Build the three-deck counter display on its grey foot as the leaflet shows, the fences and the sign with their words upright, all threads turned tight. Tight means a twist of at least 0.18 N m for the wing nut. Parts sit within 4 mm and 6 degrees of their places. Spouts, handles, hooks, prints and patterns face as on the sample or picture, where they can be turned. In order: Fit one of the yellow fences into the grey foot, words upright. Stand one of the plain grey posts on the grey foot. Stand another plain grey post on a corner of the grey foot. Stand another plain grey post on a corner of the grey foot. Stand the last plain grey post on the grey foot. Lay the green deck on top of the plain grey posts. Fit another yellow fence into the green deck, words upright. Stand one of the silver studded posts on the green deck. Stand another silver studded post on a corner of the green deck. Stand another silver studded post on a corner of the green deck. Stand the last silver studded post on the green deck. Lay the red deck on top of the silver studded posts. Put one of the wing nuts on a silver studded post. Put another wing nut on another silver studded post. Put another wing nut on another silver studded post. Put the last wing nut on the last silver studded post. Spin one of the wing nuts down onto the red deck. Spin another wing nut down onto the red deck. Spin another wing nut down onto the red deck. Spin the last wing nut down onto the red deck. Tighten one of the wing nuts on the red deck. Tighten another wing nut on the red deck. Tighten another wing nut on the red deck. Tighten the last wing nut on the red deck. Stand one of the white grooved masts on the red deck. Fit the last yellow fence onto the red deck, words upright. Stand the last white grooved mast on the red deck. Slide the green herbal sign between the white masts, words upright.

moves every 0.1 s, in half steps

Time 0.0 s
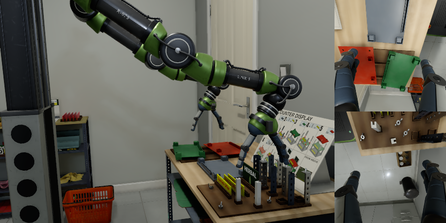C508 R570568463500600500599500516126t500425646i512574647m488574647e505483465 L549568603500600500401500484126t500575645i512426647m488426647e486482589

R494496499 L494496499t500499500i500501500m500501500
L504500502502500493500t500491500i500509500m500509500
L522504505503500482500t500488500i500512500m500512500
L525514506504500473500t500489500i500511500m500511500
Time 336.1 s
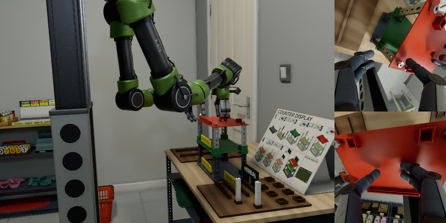C508 R559550572497599517517517403041t500470645i512529646m488529646e503518488 L537554605527589463554454429065t500541645i512459647m488459646e457527573

R495498494
R495498494 L500500497
hold
hold
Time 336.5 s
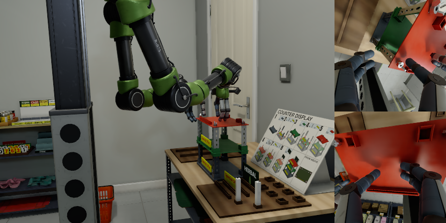C508 R559549572497599517517517403041t500470645i512529646m488529646e502518488 L538554604527589463554454429065t500541645i512459647m488459646e457527573

L497498497
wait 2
R499502498
R499508498
R499514498
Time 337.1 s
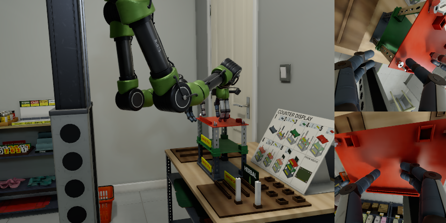C508 R559550572497599517517517403041t500470645i512529646m488529646e502518488 L538554604527589463553454429065t500541645i512459647m488459646e457527573

R497516497
R497518497
R497522497i500501501
R499524498i500502501
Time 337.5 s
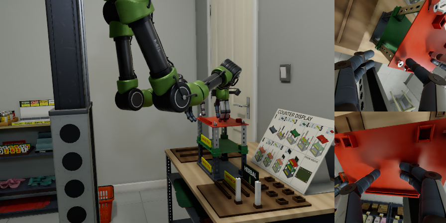C508 R559551571498599517517517403039t500470645i512527645m488527645e502518488 L537554604527589463553454429065t500541645i512459647m488459646e457527573

R499524498i500503502m500503502
R497524500i500504502
Ri500505503m500505503
Ri500506503
Rm500506503
Ri500507503m500506503
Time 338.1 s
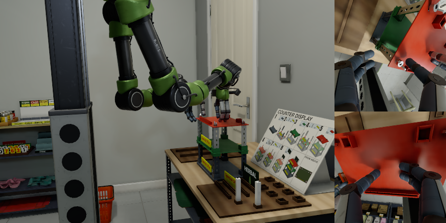C508 R559551571498599516517516403039t500470645i512526645m488527645e502518488 L537554604527589463553454429065t500541645i512459647m488459646e457527573

R497524500m500507504
R497526500i500508503 L503502500
R497528500i500508504m500508504 L504510502503500503500
Ri500509503m500508504 L507514502
Ri500509503m500508504
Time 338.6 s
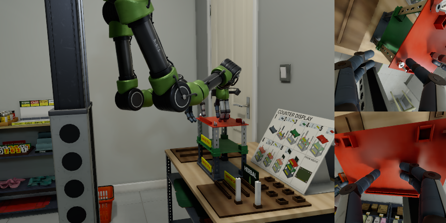C508 R559551572498599516517516403040t500470645i512527646m488527646e503518488 L538555604526590464554455428065t500541645i512459647m488459646e457527573

Ri500509503 L504506502
Ri500510503m500509504
hold
Ri500510503
Ri500510503m500509503
hold
Ri500511502m500510503
hold
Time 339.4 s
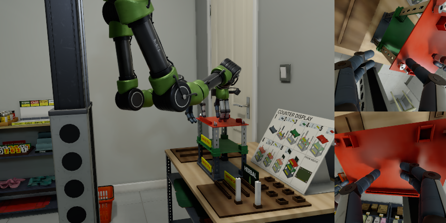C508 R559551572498599516517516403041t500470645i512528647m488528646e503518489 L538556604526590464554456428065t500541645i512459647m488459646e457527574

R497530497
hold
Rm500510503
L504502502
hold
Ri500511502 L504502502
hold
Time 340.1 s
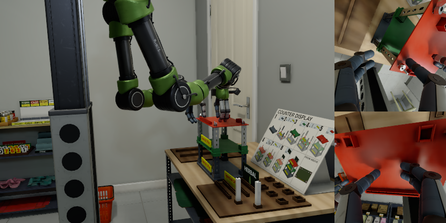C508 R559550572498599516517516403042t500470645i512529647m488529646e503518489 L538556605526590464554456428065t500541645i512459647m488459646e458527574

hold
Rm500510503 L492500491
L481500482
L468500482
L461500490
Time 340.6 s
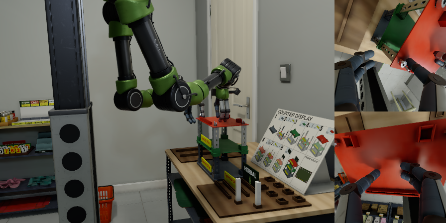C508 R559550572498599516517516403042t500470645i512529647m488529646e503518489 L536556603526590464554456428066t500542645i512459647m488459646e456527571

L459500507
L462500523
L475500539t500497500
Ri500512502 L492502548t500495500
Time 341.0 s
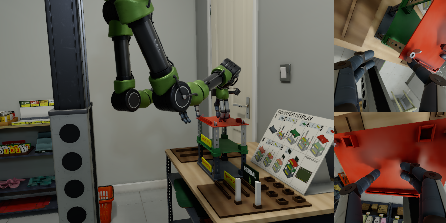C508 R559550572498599516517516403041t500470645i512529646m488529646e503518489 L529556605526590464554456428069t500545645i512459647m488459646e454527570

L514502546
L533500538t500495500
L545500520
Rm500510503 L550500501
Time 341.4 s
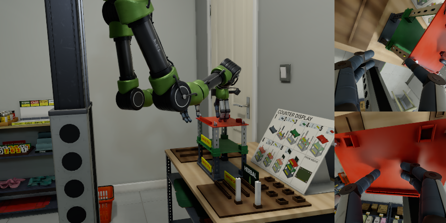C508 R559550572498599516517516403042t500470645i512529646m488529646e503518489 L533556612526590464554456428063t500539645i512459647m488459646e459527576

L542500479t500501500
L532500464t500502500
L512500454t500503500
L495500453t500502500
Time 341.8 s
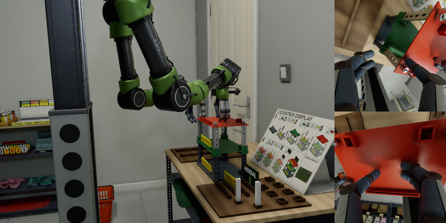C508 R559550572498599516517516403042t500470645i512529646m488530646e503518489 L539556607526590464554456428064t500540645i512459647m488459646e459527576

L476500460
R498530494 L463500473
L457500494
L456500510
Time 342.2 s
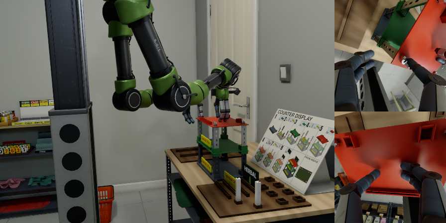C508 R559550572498599516517516403042t500470645i512529646m488529646e503518489 L533556602526590465554456428067t500543645i512459647m488459646e454527570

L465500530
L480500542t500497500
L500502548t500496500
Ri500511503 L518502545
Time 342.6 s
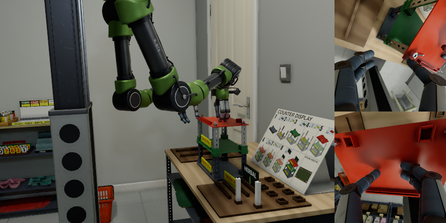C508 R559550572498599516517516403042t500470645i512529646m488529646e503518489 L529556608526590464554456428067t500544646i512459647m488459646e455527572

L536500532t500496500
L547500516t500497500
L547500495t500499500
L542500476
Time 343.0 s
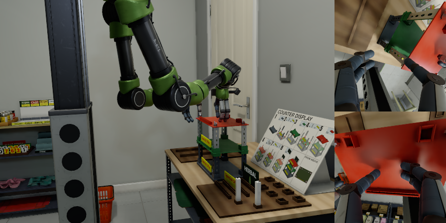C508 R559550572498599516517516403042t500470645i512529647m488529647e503518488 L535556612526590464554456428062t500539645i512459647m488459646e460527577

L525500461t500502500
L508500452t500502500
L489500455t500502500
L473500463
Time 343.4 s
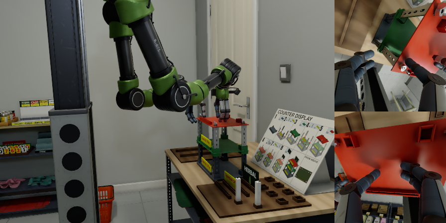C508 R559550572498599516517516403042t500470645i512529647m488529647e503518489 L538556605526590465554456428064t500541645i512459647m488459646e458527574

L461500480
L456500497
L460502517
L467502532
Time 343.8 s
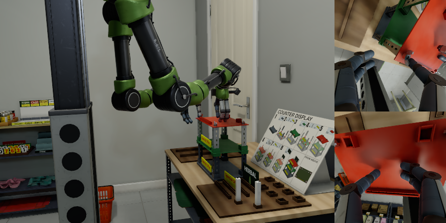C508 R559550572498599516517516403041t500470645i512529647m488529647e503518488 L531556603526590465554456428068t500544646i512459647m488459646e454527569

L484502544t500496500
L503500549
L524500542t500495500
Ri500512502 L539500530
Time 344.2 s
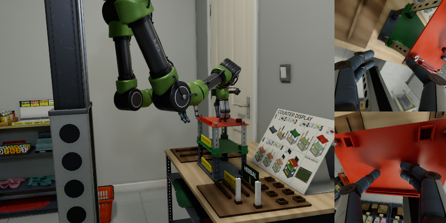C508 R559550572498599516517516403041t500470645i512529647m488529647e503518488 L530556610526590464554456428065t500541646i512459647m488459646e457527574

L549500509
L548500490
L537500470t500502500
L523500458t500502500
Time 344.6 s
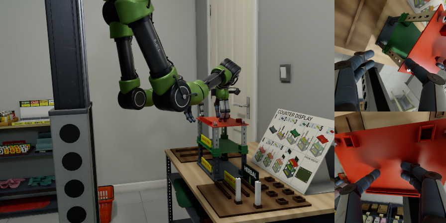C508 R559550572498599516517516403042t500470645i512529647m488529647e503518489 L538556610526590464554456428063t500539646i512459647m488459646e460527577

L501500453t500502500
Ri500511502 L485500456
L469500468t500501500
L459500481
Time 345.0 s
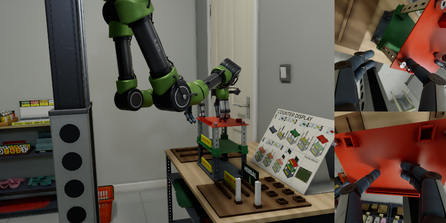C508 R559550572498599516517516403042t500470645i512529647m488529647e503518489 L536556603526590465554456428065t500541646i512459647m488459646e456527572

L457500504
L459502520
Ri500511502 L473502537
L488502546t500496500
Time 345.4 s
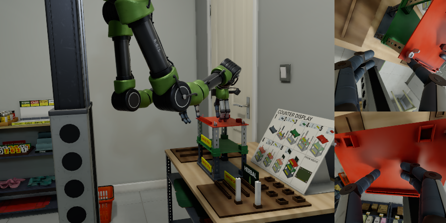C508 R559550572498599516517516403042t500470645i512529646m488529646e503518489 L530556605526590464554456428068t500545646i512459647m488459646e454527570

Ri500511502 L510500548
L528500541t500495500
L543500525
L548500505
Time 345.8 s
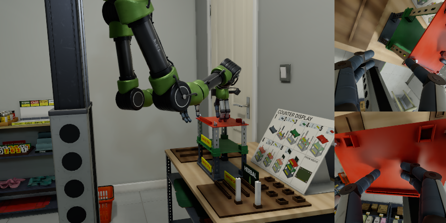C508 R559550572498599516517516403042t500470645i512529647m488529646e503518489 L532556612526590464554456428064t500540646i512459647m488459646e458527576

L545500482t500501500
L534500465
L516500456t500503500
L498500456
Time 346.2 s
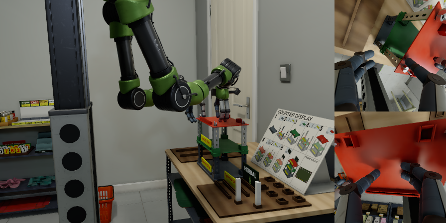C508 R559550572498599516517516403042t500470645i512529646m488529646e503518489 L538556608526590464554456428064t500540646i512459647m488459646e459527576

Ri500510502 L492500468t500501500
hold
hold
hold
hold
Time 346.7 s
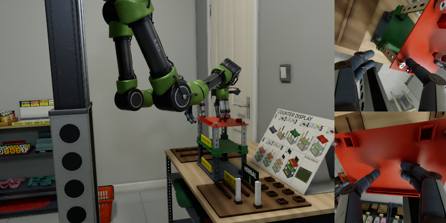C508 R559550572498599516517516403042t500470645i512529646m488529646e503518489 L537556604526590464554456428065t500541646i512459647m488459646e457527573

hold
L499500498
L496500495
L494500492
Ri500509502m500509503 L491500492
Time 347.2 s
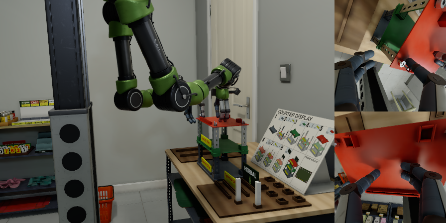C508 R559550572498599516517516403042t500470645i512529646m488529646e503518489 L536556603526590464554456428065t500541646i512459647m488459646e456527572

L489500493
L488500494
L486502496
L485502497
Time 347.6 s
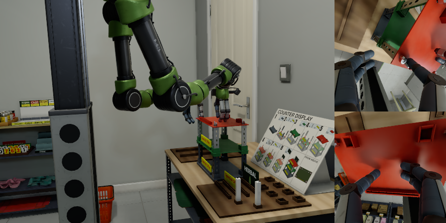C508 R559550572498599516517516403042t500470645i512529646m488529646e503518489 L534556602526590464554456429066t500543646i512459647m488459646e455527571

L484500500
L484500503
L485500504t500498500
L488502507t500497500
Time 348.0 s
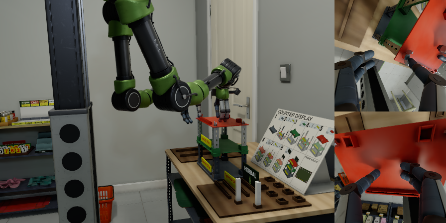C508 R559551572498599516517516403041t500470645i512529646m488529646e503518489 L532556603526590464554456429067t500544646i512459647m488459646e454527570

L489502509
L490502510t500496500
L490500513
Rm500510503 L493500513t500495499
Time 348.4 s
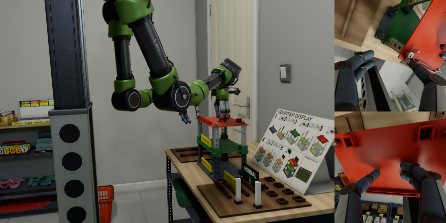C508 R559551572498599516517516403041t500470645i512529646m488529646e503518488 L530556604526590464554456428067t500544646i512459647m488459646e454527570

L494500515
Rm500511503 L497500515t500495499
L498500517t500496500
L501500517
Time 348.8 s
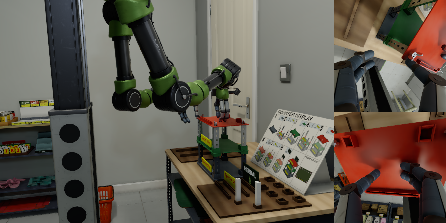C508 R559551572498599516517516403041t500470645i512529646m488529646e503518489 L529556607526590464554456428064t500540645i512459647m488459646e455527571

Ri500510502 L504500517
L507500515
L508502514t500499500
L510502512t500501500
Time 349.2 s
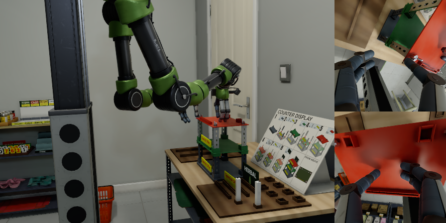C508 R559550572498599516517516403042t500470645i512529646m488529646e503518489 L530556609526590464554456428062t500539645i512459647m488459646e456527573

L512500511
Ri500511502 L513500510
Ri500511503 L513500507t500502500
Rm500511503 L512500506
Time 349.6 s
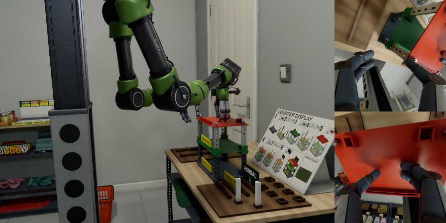C508 R559550572498599516517516403042t500470645i512529647m488529646e503518489 L532556611526590464554456428063t500539645i512459647m488459646e458527575

Lt500503501
hold
Lt500503501
Lt500503500
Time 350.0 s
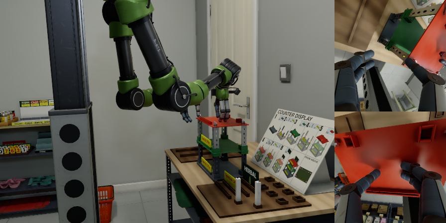C508 R559550572498599516517516403042t500470645i512529647m488529647e503518489 L532556611526590464554456428064t500540646i512459647m488459646e458527575

Ri500510502 Lt500504500
hold
L496500495503500500500
L492500493
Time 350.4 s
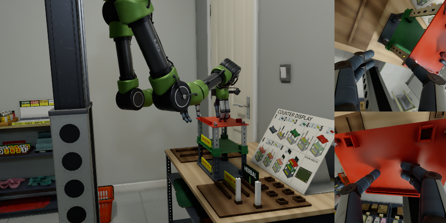C508 R559550572498599516517516403042t500470645i512530647m488529647e503518489 L532556611526590465554456428065t500541646i512459647m488459646e458527575

L489498493
L489494496t500504499
Ri500509502 L493480498t500501499
L497464500500498500500t500498500
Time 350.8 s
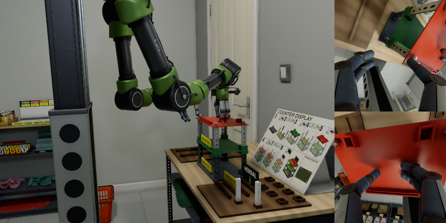C508 R559550572498599516517516403042t500470645i512529647m488529647e503518489 L530554611526590465554457428068t500544645i512459647m488459646e457527574

L507440499500496500500
L518428493500496497500
Rm500510503 L540446473500498500500
L553482455500502500500
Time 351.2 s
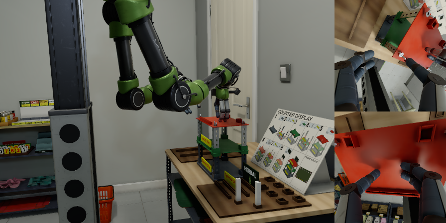C508 R559550572498599516517516403042t500470645i512529647m488529647e503518489 L534544609527590466555457429066t500542646i512459647m488459646e458527575

L547526457
L530558473498502501500
L511566488
L503558497
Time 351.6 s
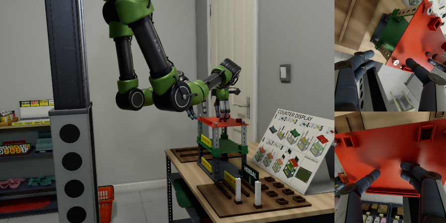C508 R559550572498599516517516403042t500470645i512529647m488529647e503518489 L538552604526590465555456428065t500542646i512459647m488459646e458527574

L500536500
L500518500
hold
hold
hold
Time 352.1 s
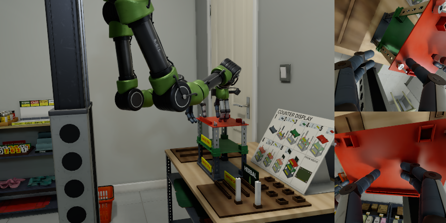C508 R559550572498599516517516403042t500470645i512529647m488529647e503518489 L538556604526590465555456428065t500542646i512459647m488459646e457527573

L490500490500502500500
L476502483
L465502485
L458502493
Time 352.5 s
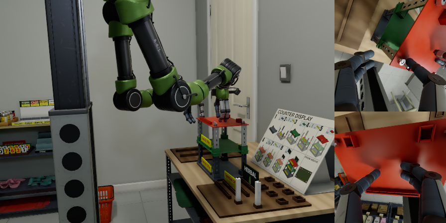C508 R559550572498599516517516403042t500470645i512529647m488529647e503518489 L535556602526590465554456428066t500542646i512459647m488459646e455527571

L459500507
L464500522
Rm500511503 L478500536
L492500545t500497499
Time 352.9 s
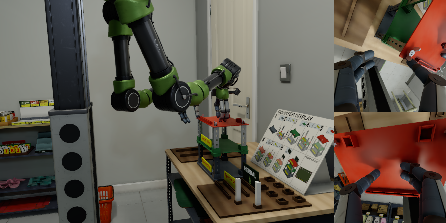C508 R559550572498599516517516403041t500470645i512529647m488529647e503518489 L529556605526590465554456428067t500544646i512459647m488459646e454527569

L511500542
L526500536t500497499
L539500523t500498500
L546500509
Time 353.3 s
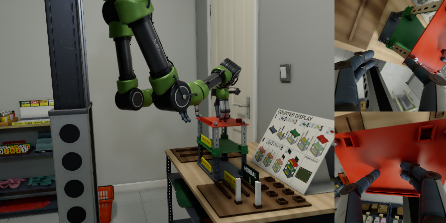C508 R559550572498599516517516403042t500470645i512529647m488529647e503518489 L531556611526590465554456428064t500540645i512459647m488459646e458527575

L544500490
L538500474
L525502461t500503500
L510502456
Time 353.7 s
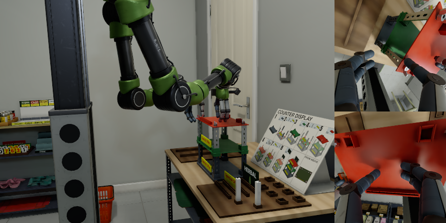C508 R559550572498599516517516403042t500470645i512529647m488529647e503518489 L538556609526590465554456428062t500538645i512459647m488459646e459527576

L492500458t500504501
L480500465t500504501
L480500475t500504501
Lt500503500
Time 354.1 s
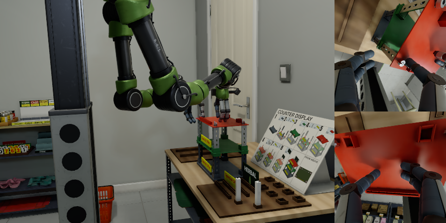C508 R559550572498599516517516403042t500470645i512529647m488529647e503518489 L536556603526590465554456428066t500542646i512459647m488459646e455527571

Lt500502500
hold
Ri500509502 L500500500
Lt500499499
L499500498
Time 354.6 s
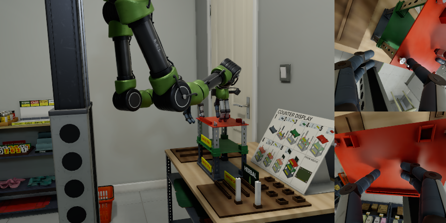C508 R559550572498599516517516403042t500470645i512529647m488529647e503518489 L535556602526590465554456428068t500544646i512459647m488459646e455527571

L496500498t500498499
L492500496
L489500499t500498500
L486500498t500498500
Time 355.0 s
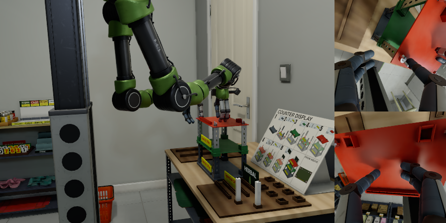C508 R559550572498599516517516403042t500470645i512529647m488529647e503518489 L534556602526590465554456428067t500543645i512459647m488459646e454527570

L486500501
L486500501t500497500
Ri500508502 L487500506
L488500507
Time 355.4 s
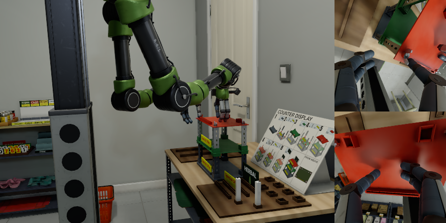C508 R559550572498599516517516403042t500470645i512529647m488529647e503518489 L532556602526590465554456428067t500543645i512459647m488459646e454527569

L489500509t500497501
L490500510
Ri500509502 L492502512t500496501
L494502515t500496500
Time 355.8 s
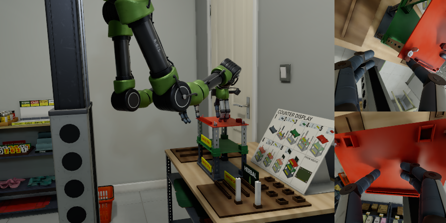C508 R559550572498599516517516403042t500470645i512529647m488529647e503518489 L530556604526590465554456428066t500543646i512459647m488459646e454527569

L496502514
L498500514
L498500514
L503500516t500497499
